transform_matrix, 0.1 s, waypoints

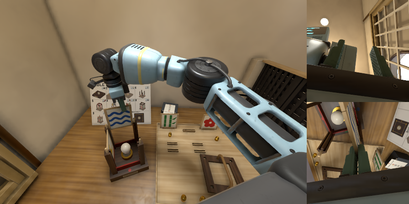R 527 -21 1143, 0 -12 -99, 100 1 0, 4. L 118 265 1051, 48 5 88, 4 100 -7, 52. Base. Camera 103 -27 1455, 78 -25 -57, -30 -95 0
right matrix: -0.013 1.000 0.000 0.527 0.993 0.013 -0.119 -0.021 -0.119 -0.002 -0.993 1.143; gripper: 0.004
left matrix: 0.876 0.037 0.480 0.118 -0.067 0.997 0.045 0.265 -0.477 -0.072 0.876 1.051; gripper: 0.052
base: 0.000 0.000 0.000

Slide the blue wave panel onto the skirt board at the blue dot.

right matrix: -0.016 1.000 0.002 0.530 0.995 0.017 -0.099 -0.015 -0.099 0.000 -0.995 1.131; gripper: 0.000
left matrix: 0.874 0.043 0.483 0.119 -0.071 0.997 0.040 0.266 -0.480 -0.069 0.875 1.051
base: 0.000 -0.001 0.000
